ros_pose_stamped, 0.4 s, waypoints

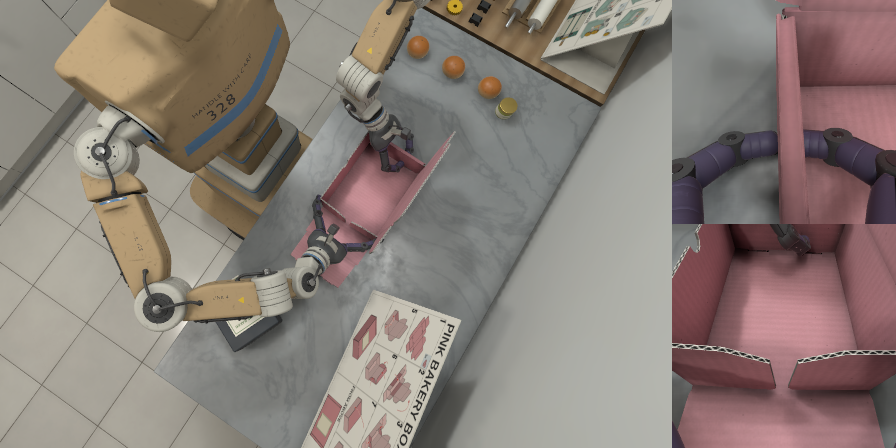R 447 -84 45, 3 84 -54, 100 -3 0, 126, tips 0 -89 136, 0 89 137. L 485 119 14, 68 -6 -73, -3 -100 6, 5, tips 0 11 129, 0 -10 130. Base. Camera 533 -279 1068, -10 16 -98, 84 55 0
right_pose: {position: {x: 0.4469, y: -0.0842, z: 0.0451}, orientation: {x: -0.628, y: -0.610, z: -0.347, w: 0.335}}
right_gripper: {position: 0.1261}
right_thumb: {thumb_x: 0.0000, thumb_y: -0.0894, thumb_z: 0.1361}
right_index: {index_x: 0.0000, index_y: 0.0888, index_z: 0.1371}
left_pose: {position: {x: 0.4847, y: 0.1191, z: 0.0143}, orientation: {x: 0.931, y: -0.004, z: 0.363, w: 0.032}}
left_gripper: {position: 0.0050}
left_thumb: {thumb_x: 0.0000, thumb_y: 0.0115, thumb_z: 0.1287}
left_index: {index_x: 0.0000, index_y: -0.0101, index_z: 0.1295}
base: {forward: 0.0000, left: 0.0000, turn_left: 0.000}

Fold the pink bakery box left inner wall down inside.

right_pose: {position: {x: 0.4470, y: -0.0840, z: 0.0450}, orientation: {x: -0.628, y: -0.611, z: -0.347, w: 0.335}}
right_thumb: {thumb_x: 0.0000, thumb_y: -0.0825, thumb_z: 0.1401}
right_index: {index_x: 0.0000, index_y: 0.0780, index_z: 0.1421}
left_pose: {position: {x: 0.4845, y: 0.1182, z: -0.0006}, orientation: {x: 0.927, y: -0.002, z: 0.375, w: 0.030}}
left_gripper: {position: 0.0000}
left_thumb: {thumb_x: 0.0000, thumb_y: 0.0066, thumb_z: 0.1257}
left_index: {index_x: 0.0000, index_y: -0.0002, index_z: 0.1244}
